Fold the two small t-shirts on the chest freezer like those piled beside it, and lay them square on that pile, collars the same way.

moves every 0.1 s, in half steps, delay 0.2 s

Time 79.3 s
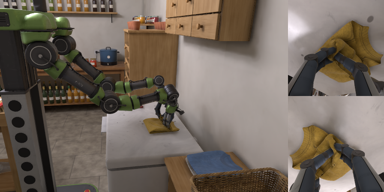C519 R538647541482598501443490418000t500488645i512504648m488506647e455595499 L531647570483598490581508443000t500503644i512492648m488488642e440598587

hold
R494486499501500496500 L494486499501500496500
R490472498501500494500 L490472498502500492500
R486458497504500491500 L486458497502500488500
R482450497504500489500 L482450497502500488500
R476446495503500486500 L478446496505500487500
R472444495503500484500 L474444495505500485500
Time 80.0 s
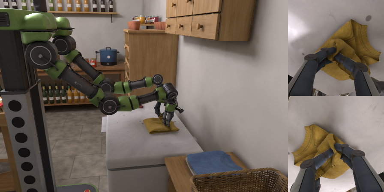C519 R537643540485599502443493418000t500488645i512503648m488506647e452599498 L530643570488599490582505443000t500503644i512492648m488488642e436602587

R469444494503500482500 L469444494505500483500
R465444491503500482500 L465442493503500482500
R459442490503500482500 L459442490503500482500
R451442489503500482500 L451442489503500482500
R443442487503500482500 L443442487503500482500
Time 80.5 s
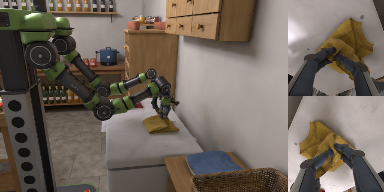C519 R532632539497600505442503418000t500488645i512503648m488506647e444606497 L525632569499600493582497443000t500503644i512491648m488488642e429608586

R434444485503500482500 L436442486505500483500
R428446484506500481500 L428446484505500483500
R424454483505500483500 L424454483503500482500
R422466483503500482500 L422466483503500482500
R424478483503500486500 L424478483503500484500
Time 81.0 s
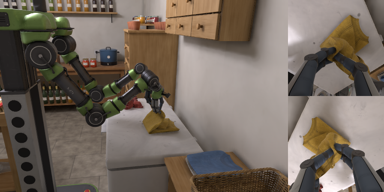C519 R520620537511599508443513419000t500487645i512503648m488506647e433614494 L513620566512599496581488442000t500503644i512491648m488489642e418614584

R426492484502500490500 L426490484
R428500484 L428500484
R430508485 L430508485
R434512485 L432514485
R436518486 L436518486
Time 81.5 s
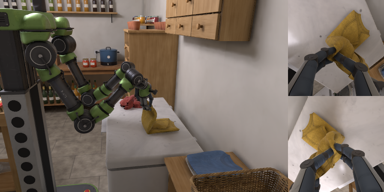C519 R506617533519598510445519419000t500487645i512503648m488506647e422619491 L500617563521598498580482442000t500503644i512491648m488489642e408620583

R439520486 L439520488
R443524487 L443524489
R447526488 L447526490
R453528491 L451526489
R459526492 L459524490
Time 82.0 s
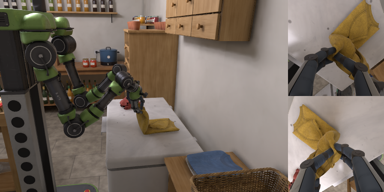C519 R493621530519598510445519419000t500487645i512503648m488506647e408624486 L486621560520598498580482442000t500503644i512491648m488489642e393624584

R471518494 L471518494
hold
hold
L498500500
hold
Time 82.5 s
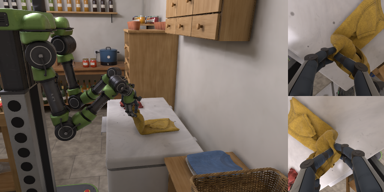C519 R486625529519598510445519419000t500487645i512503648m488506647e401625484 L479625559520598498580482442000t500503644i512491648m488489642e387625585

hold
R508492502 L508492502
R518486503 L518486503
R529482508 L529482508
R535482509 L537482509
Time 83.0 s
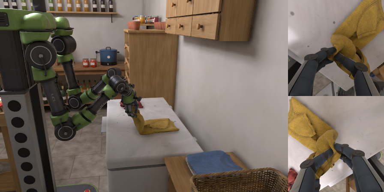C519 R486625529519598510445519419000t500487645i512503648m488506647e402625484 L480625559520598498580482442000t500503644i512491648m488489642e387625585

R541482510 L541482510
R543482510 L543482510
R547484511 L547484511
R551486512 L551486512
R557490513500500500500 L555492512
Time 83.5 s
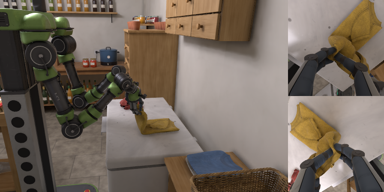C519 R494622531518598510445519419000t500487645i512503648m488506647e410624487 L487622560520598498580483442000t500503644i512491648m488489642e395624584

R559496513500500502500 L559496513500500502500
R562502514499500506500 L562502514499500506500
R564508514498500508500 L566506517498500508500
R566514515498500510500 L566514517498500510500
R566518515498500510500 L566518517498500510500
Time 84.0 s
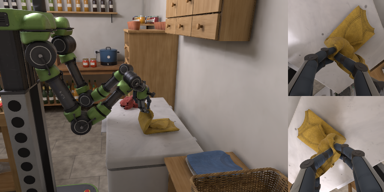C519 R506621533517598510444518419000t500487645i512503648m488506647e421620490 L499620563519598498580483442000t500503644i512491648m488489642e406620583

R564522514498500512500 L564524514498500512500
R562526514497500514500 L562526514497500514500
R561532514497500516500 L559532513495500515500
R557538513495500517500 L556538515495500517500
R553542512495500517500 L552542514495500517500
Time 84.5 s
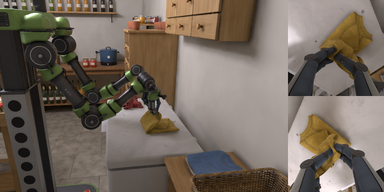C519 R521625537507599508443510419000t500487645i512503648m488506647e436612494 L514625566509600496581490442000t500503644i512491648m488489642e421613584

R549544509497500518500 L549544511497500518500
R543544508497500516500 L543544510497500516500
R537544507497500516500 L537544509497500516500
R531544506497500514500 L531544508495500513500
R528542505497500514500 L527544507497500514500
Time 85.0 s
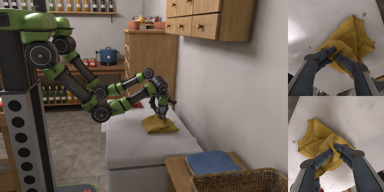C519 R531635539494600505442500418000t500488645i512503648m488506647e446604497 L525635569496600493582499442000t500503643i512491648m488489642e431606586

R526540505498500512500 L525542507498500512500
R521538506498500510500 L522538504498500512500
R517534505498500510500 L518534503496500509500
R513530505 L515528505498500508500
R510518502497500504500 L507520503
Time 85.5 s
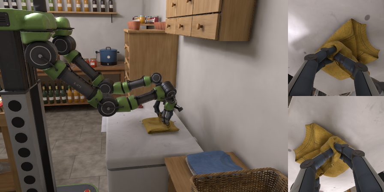C519 R537644540484599503443493418000t500488645i512503648m488506647e454597499 L531644570486599491582506442000t500503643i512491648m488489642e438599587

hold
L498502500
R496500499500500500500
hold
hold
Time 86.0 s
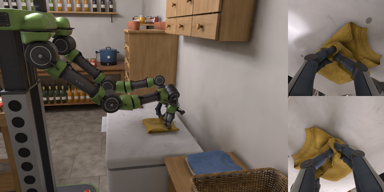C519 R539647541482598501443490418000t500488645i512504648m488506647e456594500 L532647571483598490581508442000t500503643i512491648m488489642e440598587

R498498500
Rt500528484i500476486 Li500528486m500506498
Rt500519490i500486491m500487492 L500498500t500487492i500518491m500502500
R500498500500500498500t500501497i500506497m500505497 L500498502500500498500t500507499i500499497m500493503
R502498498501500496500t500488500i500519499m500517499 L502498502501500496500t500521502i500485499m500487504
R504500499501500494500t500484501i500521499m500519500 L504498503501500494500t500524502i500482499m500486504
R504500499502500492500t500484502i500518500m500517501 L504500503502500492500t500521502i500483500
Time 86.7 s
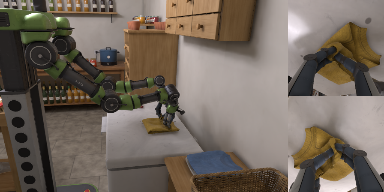C519 R539647541482598502443491418002t500488644i512507646m488508645e456594500 L532647571484598490581508442000t500506643i512491647m488486644e441597587

R504500499502500492500t500493501i500509501m500508501 L504500503502500492500t500508501i500493500m500496501
R504498499502500492500t500499501i500502501m500502501 L503500505502500492500
R506498499502500492500t500501500 L505500505502500492500t500498500
R506498499502500492500t500507498i500495499m500495499 L505500505502500492500
R506498499t500501500i500499500m500499500 L506500503502500492500t500499500
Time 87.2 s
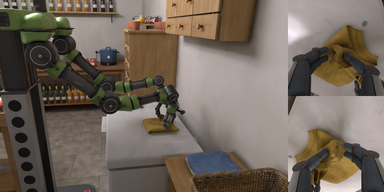C519 R541647541487599503443495418035t500473646i512525647m488526647e455596499 L534647572489599491582504442035t500527646i512474646m488475647e439599587

R504500499501500494500 L504498503
R504500499503500494500i500502500 L504498501501500494500
R506500501503500494500m500501500 L506498501501500494500
R509500504502500492500 L510500500502500492500
R513500507502500490500 L516500501502500490500
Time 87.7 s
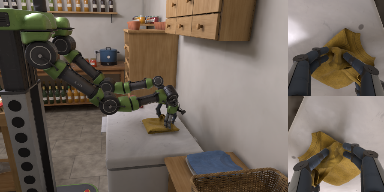C519 R543648541491600504442498418033t500475646i512524647m488524647e454596499 L535648572493599492582501442034t500526646i512475646m488475647e438600587

R517502509502500488500 L520502500502500490500
R520502510502500488500 L524500501502500488500
R524502511503500486500 L526502501503500486500
R528500512503500486500 L530502502503500484500
R530502512503500484500 L532502502503500484500
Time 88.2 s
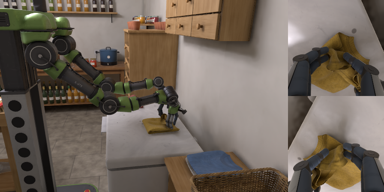C519 R546648542498600505442503418034t500474646i512525646m488525647e454596499 L540648572500600493582496442034t500526646i512475646m488475647e439599587

R534500513505500483500 L536500505503500482500
R539500511505500483500 L538500505503500482500
R541500510505500483500 L541500508505500483500
R543500508503500482500 L541500510505500483500
R541500508504500480500 L541500510503500482500
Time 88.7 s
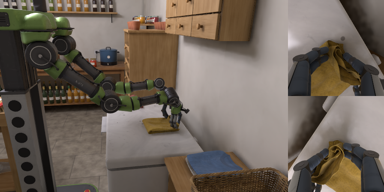C519 R555649545510599508443513419034t500474646i512525646m488525647e456594500 L548649573512599496581488442034t500526646i512475646m488475647e440597587

R537498507504502480500 L537498511504500480500
R531496506503502482500 L531496510503500482500
R525492507503500484500 L527490507503500484500
R521482506503500486500 L522482504503500486500
R517474505502500488500 L520474504503500486500
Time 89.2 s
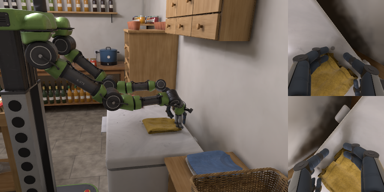C519 R563649547522597511445521419034t500474646i512525646m488525647e458591500 L557649576524597499579480442034t500526646i512475646m488475647e442595587

R514466503502500488500 L516468503502500488500
R512464502504500491500 L512466502502500490500
R508464502504500491500 L508466502502500492500
R506468501502500492500 L506468501502500492500
R502478500 L502478500
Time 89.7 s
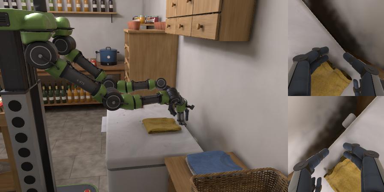C519 R567644548529595512447527420034t500474646i512525646m488525647e458591500 L560644576531595500577475441034t500526646i512475646m488475647e442595587

hold
L498494500
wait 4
R496496499
hold
hold
hold
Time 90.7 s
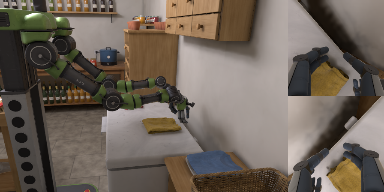C519 R568640548532594513448528420034t500474646i512525646m488525647e458592500 L561640576533594501576473441034t500526646i512475646m488475647e442596587

R488492490502500498500 L489494496t500504500i500496500m500496500
R480486478 L479490492502498500500t500513500i500488500m500488500
R472480466505500497500 L470486488502498502500t500515500i500485500m500485500
R467474461505498497500 L464484485t500512500
R462472456505498497500 L460482484502498502500
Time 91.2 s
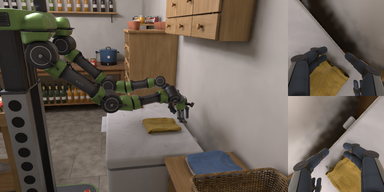C519 R566639546532594513448529420034t500474646i512525646m488525647e456594499 L560640576533594501577474442048t500533646i512468647m488468647e441597587

R460472454505498497500 L456484484503498505500
R456470453505500497500 L455482481
R452468450507500495500 L451482480503498505500
R449466446507500495500 L449482478503498505500
R445464445507498495500 L445484477503498505500
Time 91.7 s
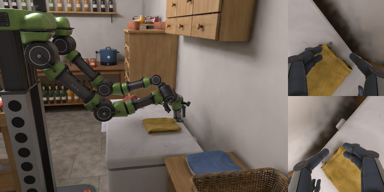C519 R558633536535592518449534421034t500474646i512525646m488525647e446605492 L551636572531595503578477442065t500542646i512459646m488459647e434603585

R442462442507498495500 L444484475501498504500
R439462444507498495500 L442486475501498504500
R438460443507498495500 L440490474501498506500
R435460445507498495500 L438492474503498507500
R431458444509498494500 L436494472
